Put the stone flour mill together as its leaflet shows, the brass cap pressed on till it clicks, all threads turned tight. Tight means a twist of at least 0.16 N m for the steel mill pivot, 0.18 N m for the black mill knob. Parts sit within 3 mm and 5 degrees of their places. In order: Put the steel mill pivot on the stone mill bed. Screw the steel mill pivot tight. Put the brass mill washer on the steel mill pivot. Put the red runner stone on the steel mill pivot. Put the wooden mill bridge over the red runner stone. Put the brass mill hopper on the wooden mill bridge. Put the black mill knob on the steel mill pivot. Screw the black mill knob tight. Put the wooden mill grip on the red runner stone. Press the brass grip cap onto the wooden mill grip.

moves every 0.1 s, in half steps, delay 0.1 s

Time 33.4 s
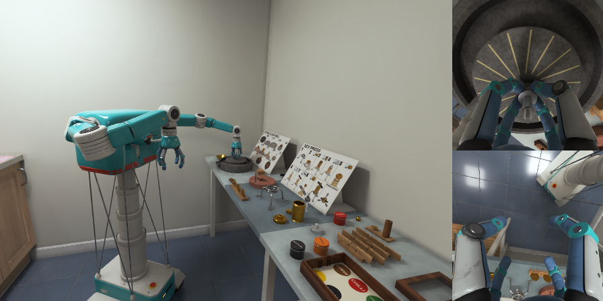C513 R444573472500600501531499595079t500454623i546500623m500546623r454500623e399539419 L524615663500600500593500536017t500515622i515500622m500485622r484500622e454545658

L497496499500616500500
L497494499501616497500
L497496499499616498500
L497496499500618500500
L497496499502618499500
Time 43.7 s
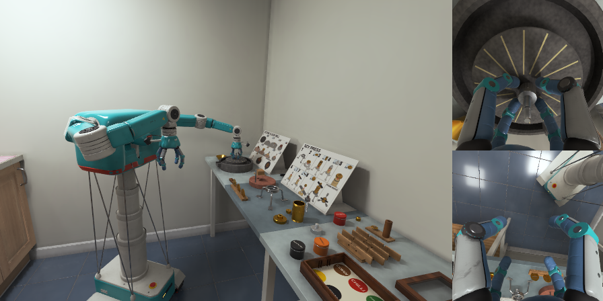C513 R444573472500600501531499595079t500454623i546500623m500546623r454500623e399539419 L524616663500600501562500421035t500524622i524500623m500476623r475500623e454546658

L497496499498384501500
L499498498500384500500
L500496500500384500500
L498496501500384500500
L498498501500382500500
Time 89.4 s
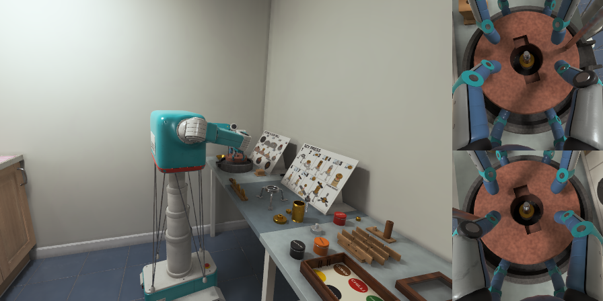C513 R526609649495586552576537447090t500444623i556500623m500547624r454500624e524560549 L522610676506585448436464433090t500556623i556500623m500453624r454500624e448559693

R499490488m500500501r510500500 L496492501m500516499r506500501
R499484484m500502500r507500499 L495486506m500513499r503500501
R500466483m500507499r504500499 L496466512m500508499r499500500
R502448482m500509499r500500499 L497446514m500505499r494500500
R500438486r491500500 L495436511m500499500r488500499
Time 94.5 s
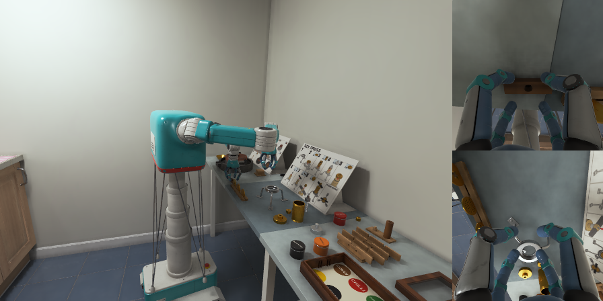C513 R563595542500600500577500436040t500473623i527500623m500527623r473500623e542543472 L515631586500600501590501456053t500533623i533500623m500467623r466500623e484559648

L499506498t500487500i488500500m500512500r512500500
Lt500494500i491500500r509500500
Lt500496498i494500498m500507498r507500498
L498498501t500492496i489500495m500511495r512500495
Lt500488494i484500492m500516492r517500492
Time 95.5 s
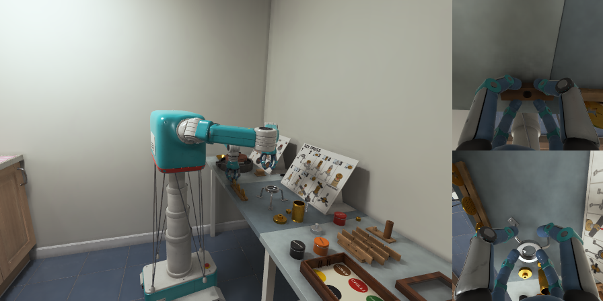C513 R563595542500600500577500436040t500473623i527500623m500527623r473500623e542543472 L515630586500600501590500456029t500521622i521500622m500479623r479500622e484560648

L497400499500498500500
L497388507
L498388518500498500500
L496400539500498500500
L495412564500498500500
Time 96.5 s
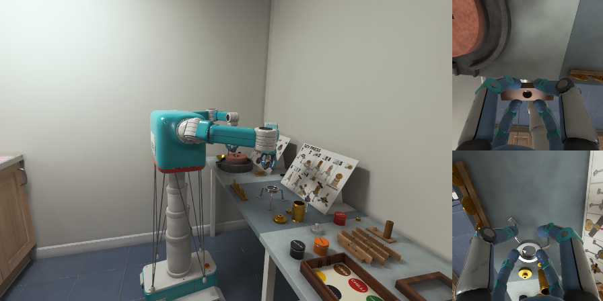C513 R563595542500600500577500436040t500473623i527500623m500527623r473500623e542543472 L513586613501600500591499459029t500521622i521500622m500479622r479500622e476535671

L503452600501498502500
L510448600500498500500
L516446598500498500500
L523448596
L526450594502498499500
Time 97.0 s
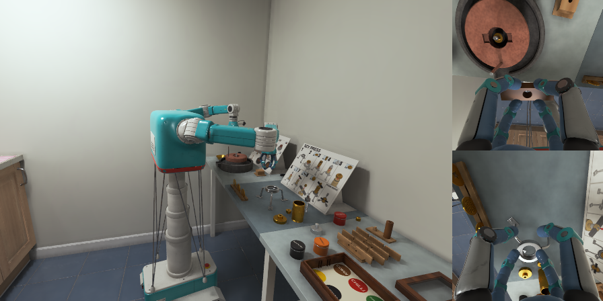C513 R562595542500600500577500436040t500473623i527500623m500527623r473500623e542543472 L516573640500600500592500461029t500521622i521500622m500479622r479500622e462529685

L528474587502496499500
L528512576
L522552560t500490496i488501495r514501494
L514584539i488501495r514501494
L508598522500498500500i488501495r514501494
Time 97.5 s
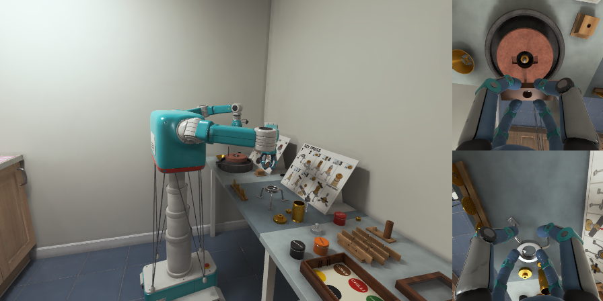C513 R563595542500600500577500436040t500473623i527500623m500527623r473500623e542543472 L523576661500600500593500463029t500521623i521500622m500479622r479500622e457529689

L503600508i488501495r514501494
L501586502i488502495r514502494
L499562498i488502495r514502494
L499532498i488502495r514502494
L497512499i488502495r514502493
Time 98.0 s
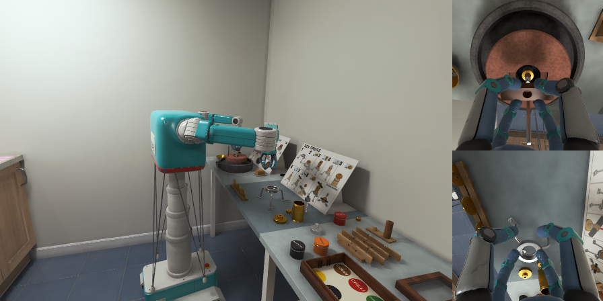C513 R563595542500600500577500436040t500473623i527500623m500527623r473500623e542543472 L524599663500600500593500463029t500521623i521500622m500479622r479500622e457541689

Li488502495r514502493
Li488502495r514502494
Li488502495r514502494
L497500499i488502495r514502494
L496508498i488502495r514502494
L496518498i488502495r514502494
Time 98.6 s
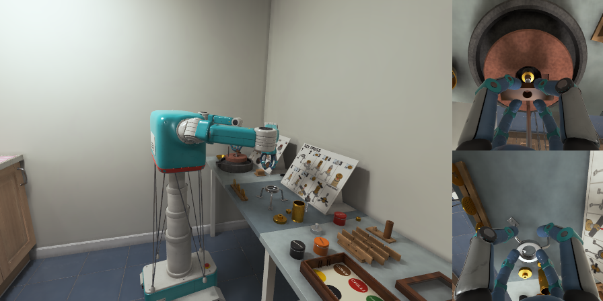C513 R563595542500600500577500436040t500473623i527500623m500527623r473500623e542543472 L524601663500600500593500463029t500521623i521500622m500479622r479500622e457542690

L498524497i488502495r514502494
L499526498i488502495r514502494
L499526498i488502495r514502494
L497520499i488502495r514502494
L496510501502498499500i488502495r514502494
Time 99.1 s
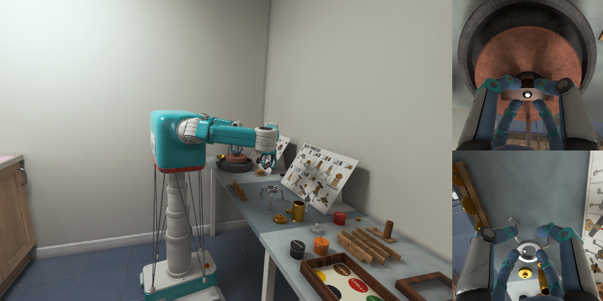C513 R563595542500600500577500436040t500473623i527500623m500527623r473500623e542543472 L523608663500600500593500463029t500521623i521500622m500479622r479500622e457546689

L497500499502496499500i488503495r514503494
L497500499500494500500i488503495r514503494
L498500501i488503495r514503494
L500500500500504500500t500489495i488503495r514503494
L501500497500510500500i488503495r514503494
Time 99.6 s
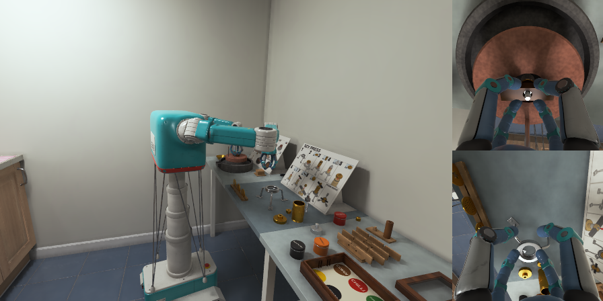C513 R563595542500600500577500436040t500473623i527500623m500527623r473500623e542543472 L524609663500600501594500466029t500521623i521500622m500479622r479500622e457546689

L499500498500512500500t500490495i488503495r514503494
L497500499500506500500i488503496r514503494
L497504499500496500500i488503496r513503494
L497506499499494498500i488503496r513503494
Li488503495m500514494r513503494
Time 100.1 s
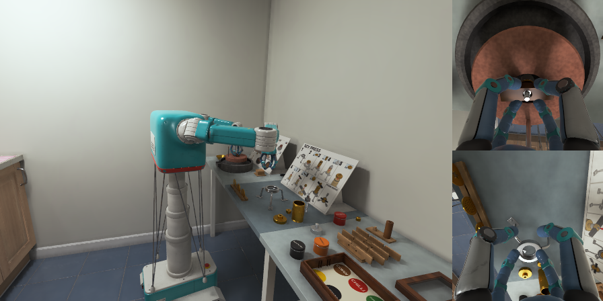C513 R562595542500600500577500436040t500473623i527500623m500527623r473500623e542543472 L524609662500600501593500463029t500521622i521500622m500479622r479500622e458547689

Lt500489495i488503495r513503494
Li488503495r513503494
Li488503495r513503494
Lt500495498i494502498m500507497r507502497
Lt500501500i499500500m500501500r501500500
Lt500502500i501500500m500499500r499500500
Lt500502500i503500500m500497500r498500500
Lt500503500i503500500m500496500r496500500
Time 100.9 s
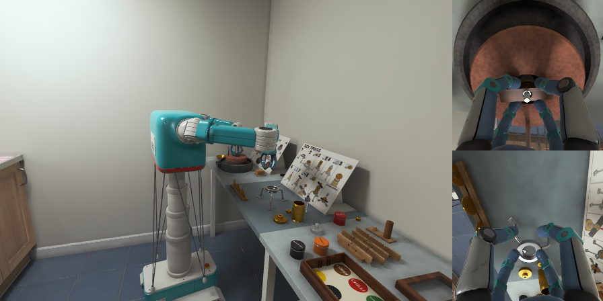C513 R562595542500600500577500436040t500473623i527500623m500527623r473500623e542543472 L524610662501600501593500463032t500523623i523500622m500478622r478500623e457547689

Lt500507500i507500500m500493500r492500500
Lt500509501i508500501m500491501r491500501
Lt500510501i510500501m500490502r490500501
L497486499i508500501m500490502r490500501
L497462499t500501500i506500501r491500501
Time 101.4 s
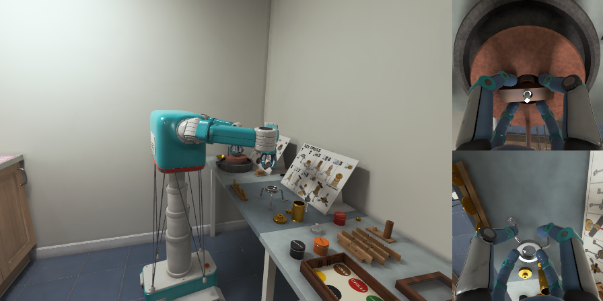C513 R562595542500600500577500436040t500473623i527500623m500527623r473500623e542543472 L524610662501600500593499463047t500532623i530500623m500471622r472500622e457547689

L500446500t500498500i500500501m500498500r498500500
L499450498500500500500t500498500i497500500m500502500r502500500
L497466499m500503500r504500500
Lm500503500
hold
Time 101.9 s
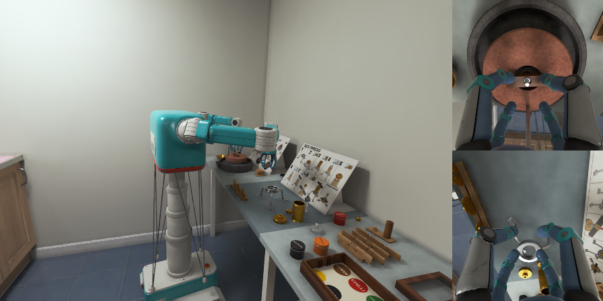C513 R562595542500600500577500436040t500473623i527500623m500527623r473500623e542543472 L523600662501600500593499463052t500532623i533500623m500466623r467500623e457542690

hold
L499516496508500504500t500498499i497500499m500503499r502500499
L501536494515498507500t500494499i491500498m500509498r508500498
L501540497511498505500t500498500i497500500m500503500r503500500
L498534501506500501500t500495499i493500498m500508498r507500498
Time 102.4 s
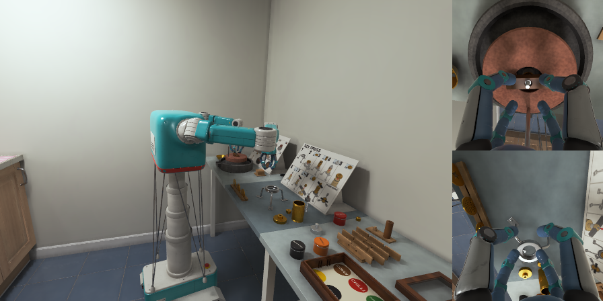C513 R562595542500600500577500436040t500473623i527500623m500527623r473500623e542543472 L524604662498600506593504463045t500530622i529500622m500471623r471500622e459543688

R497496499 L496520501t500495501i496500501m500504501r504500501
L497506499500500500500t500494501i496500501m500504501r504500501
L499498498t500498499i496500499m500504499r503500499
Lt500496497i490500495m500510495r509500496
Li491500496m500509496r508500497
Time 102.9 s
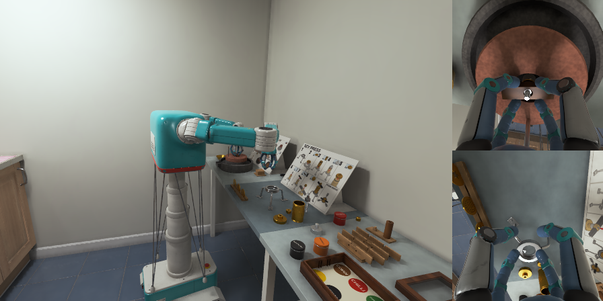C513 R563595542500600500577500436040t500473623i527500623m500527623r473500623e542543472 L524609662497600508593506464033t500524623i524500623m500477623r476500622e460546687

Li493500497m500507497r506500498
Lr504500499
L499494498496500498500
L498490501491500494500
L498490501488500494500r505500498
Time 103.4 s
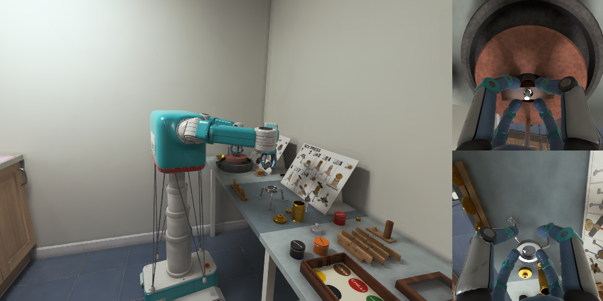C513 R563595542500600500577500436040t500473623i527500623m500527623r473500623e542543472 L523609662498600506593504464031t500523621i523500622m500478622r478500621e460546687

L497494499489500495500i492500497
Li493500497r504500498
L499498498
L499500498500498500500
L499502498
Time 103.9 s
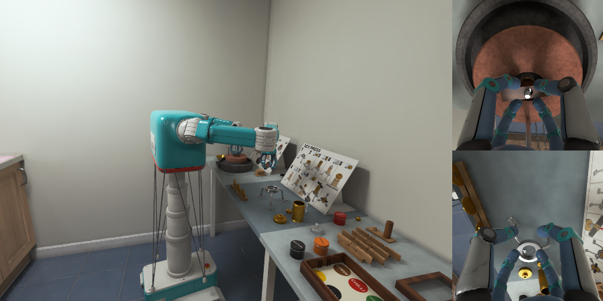C513 R563595542500600500577500436040t500473623i527500623m500527623r473500623e542543472 L523608662501600500593499464029t500521620i523500621m500479621r480500621e457546689

L499502498500502500500i492500497m500507497
L502502499503504501500t500498500i490500497m500509497r506500498
L500504500t500497499i488500496m500510496r507500497
L499506498500498500500t500496499i488500495m500511495r508500497
hold
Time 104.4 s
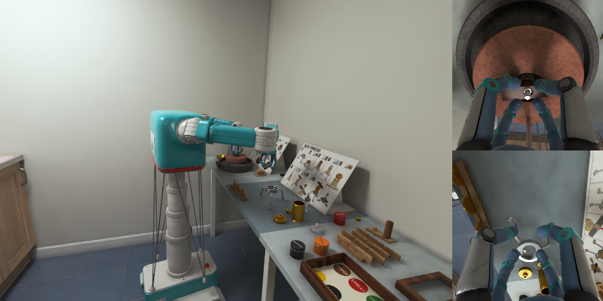C513 R562595542500600500577500436040t500473623i527500623m500527623r473500623e542543472 L523609662501600501593500463028t500521620i522500622m500479622r480500620e457546689

hold
L499500498t500495498i485500494m500513495r510500496
L499498498i488500495m500511496r509500497
Lt500498500i496500499m500504499r503500499
Lt500501500i501500500m500499500r499500500
L499498498t500502500i502500500m500498500r498500500
Lt500503500i502500500r497500500
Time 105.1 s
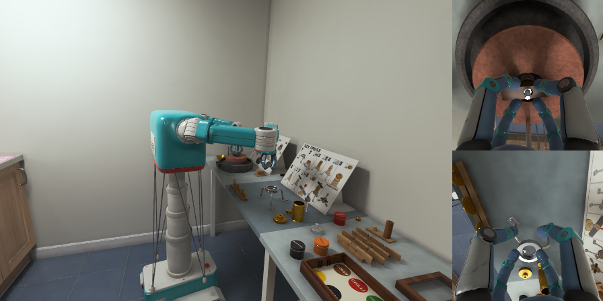C513 R562595542500600500577500436040t500473623i527500623m500527623r473500623e542543472 L523609662501600500593500463029t500521621i523500622m500478622r480500621e457547689

Lm500499499
hold
L497500499
L499502498t500501503i498500501m500501502r499500503
Lt500505503i497500501
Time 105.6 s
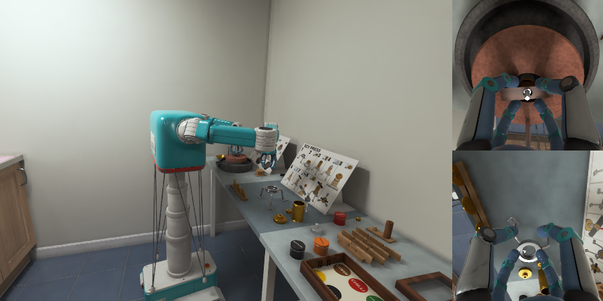C513 R563595542500600500577500436040t500473623i527500623m500527623r473500623e542543472 L523609662500600500593500464034t500524621i525500622m500476621r477500621e457547689

Li496500501r501500502
L498498501t500503500i499500500m500505500r504500500
Li501500500m500500499r506500500
Lt500493498i491500497m500508497r508500497
Lt500487496i482500493m500516493r515500493
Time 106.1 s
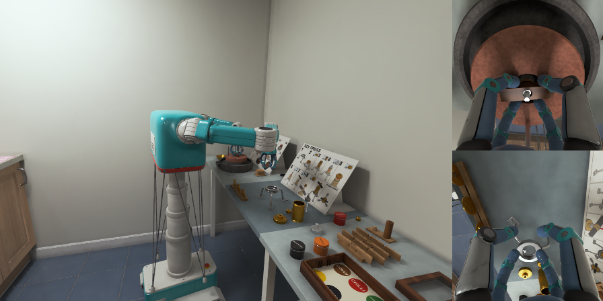C513 R562595542500600500577500436040t500473623i527500623m500527623r473500623e542543472 L523609662500600500593500463037t500528623i525500624m500477623r479500624e457547689

Lt500484494i477500489m500521490r520500489
hold
Li478500489
Li479500489
Lr518500491
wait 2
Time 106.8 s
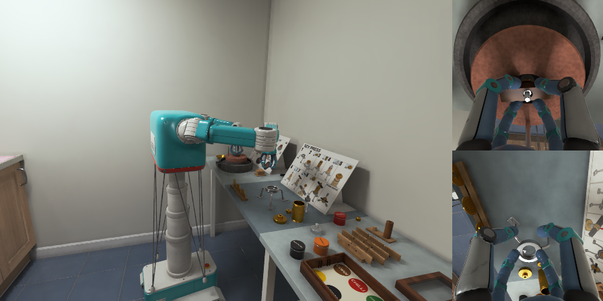C513 R563595542500600500577500436040t500473623i527500623m500527623r473500623e542543472 L523609662500600500593500463029t500523622i522500623m500480622r480500622e457547689

L497494499495500496500
L498492501489500495500
L498492501487500495500
L498492501489500495500
L498492501492500496500
hold
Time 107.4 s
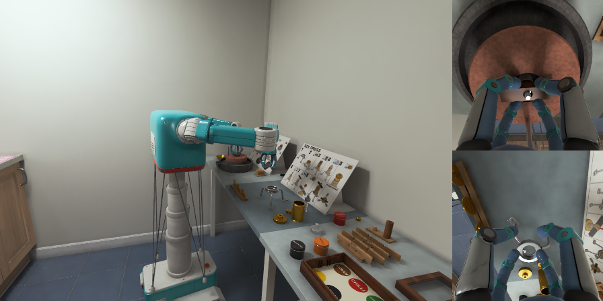C513 R563595542500600500577500436040t500473623i527500623m500527623r473500623e542543472 L524608663504600492593493464029t500523622i522500623m500480622r481500622e454548691

hold
hold
L498498497496500498500
L496500498493500497500i479499490r518499490
L496502498i479499490r518499491
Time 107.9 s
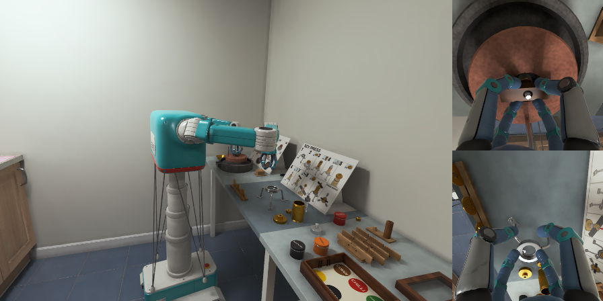C513 R563595542500600500577500436040t500473623i527500623m500527623r473500623e542543472 L523608663506599489593490464029t500523622i522500623m500480622r481500622e453548692

Li479499490r518499491
L499500498i479499490m499520490r518499491
L499500498501498502500i479498490r518498491
L499500498503500501500i479498490m499519490r518498491
L499500498503504501500i479498490m499519490r518498491
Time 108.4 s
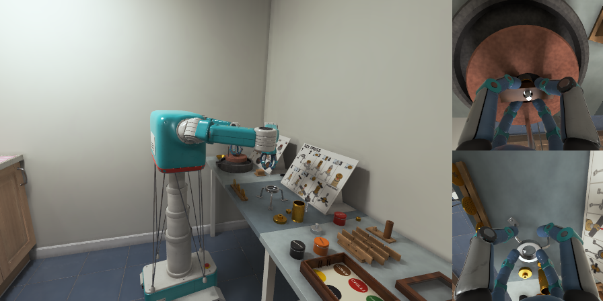C513 R563595542500600500577500436040t500473623i527500623m500527623r473500623e542543472 L523609663505599488593491465029t500523622i522500623m500480622r481500622e453549692

L499500498503502501500i479498490m499519490r518498491
L499500498504498502500i479498490m499519490r518498491
Li479498490m499519490r518498491
Li479498490m499519490r518498491
Li479498490m499519490r518498491
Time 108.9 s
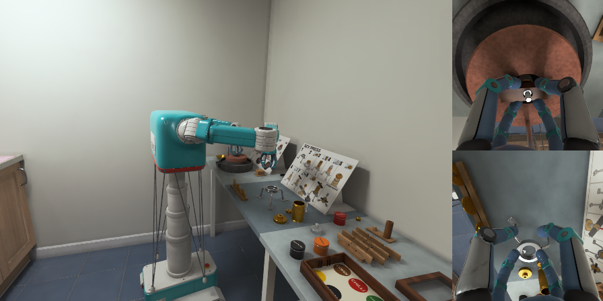C513 R563595542500600500577500436040t500473623i527500623m500527623r473500623e542543472 L523610662504599491593493464029t500523622i522500623m500480622r481500622e454548691

Li479498490m499519490r518498491
Li479498490m499519490r518498491
L499498498502500499500i479498490m499519490r518498491
L499500498503500501500t500491496i484498493m499515493r514498494
Lt500497499i494499498m500505498r505499498
L499498498500502500500t500501500i501500500m500499500r499500500
Lt500502500i502500500m500498500r498500500
L499498498500500500500t500503500i503500500m500497500r497500500
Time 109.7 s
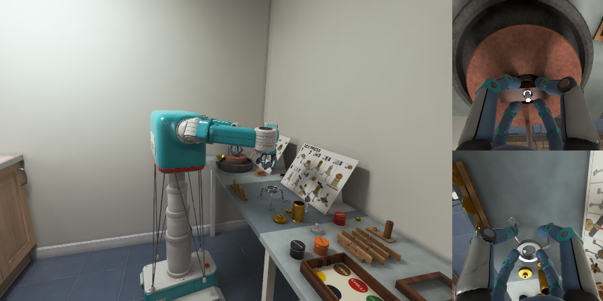C513 R562595542500600500577500436040t500473623i527500623m500527623r473500623e542543472 L523610662504600492593493463031t500524622i522500623m500479622r479500623e454548691

Lt500504500i504500500m500496500r497500500
Lt500508500i509500500m500490500r490500499
Lt500506501i510500501m500489501r491500500
L497496502t500502500i511500501m500488501r494500500
L497474502507498503500i510500502m500489502
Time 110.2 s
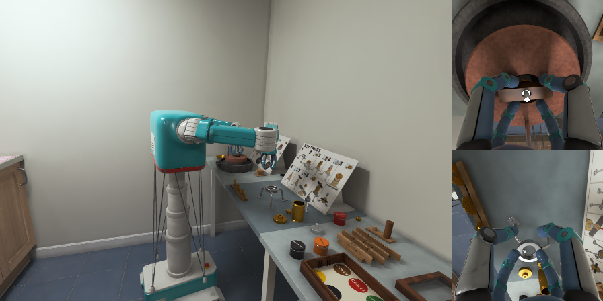C513 R563595542500600500577500436040t500473623i527500623m500527623r473500623e542543472 L524610662504600492593493463045t500532623i527500622m500474621r471500622e454548691

L498452501511498505500t500499500i509500501m500490501
L501446497511500505500i501500500m500499500
L498456497509500503500i497500500m500503500
L497474499i496500500m500505500
hold
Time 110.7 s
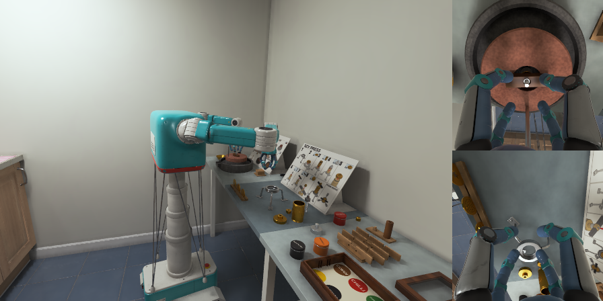C513 R563595542500600500577500436040t500473623i527500623m500527623r473500623e542543472 L523600662501600500593499464053t500531623i535500623m500465623r469500623e457542690

hold
Li499500500
L499492498t500505500i504500500m500496500r495500500
L497470499t500514500i512500500m500487500r486500500
L495444506t500521500i520500500m500479500r479500500
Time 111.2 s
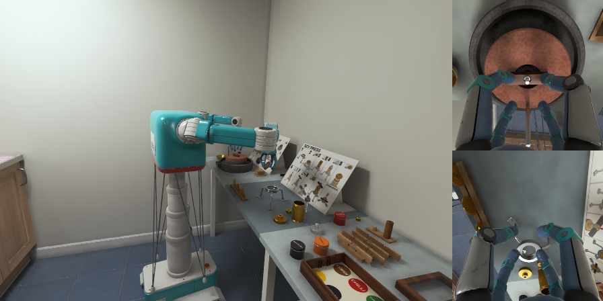C513 R563595542500600500577500436040t500473623i527500623m500527623r473500623e542543472 L523598662501600500593499464054t500534623i534500623m500466623r467500623e457542690

L486428519501500502500t500523500i524500500m500476500r476500500
L478430535r483500500
L469458553
L458496570
L456526577e443504530
